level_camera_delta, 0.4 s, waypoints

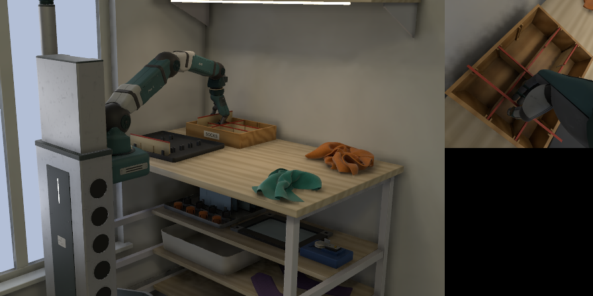R -26 527 2517, -38 78 49, 59 62 -52, 16, tips 15 26 125, 21 58 125, 4 58 126. Base. Camera 587, 0 25 97, 100 -1 0

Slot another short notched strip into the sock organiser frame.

R501502500500499500505t501503499i500507501m500507500 B500500499
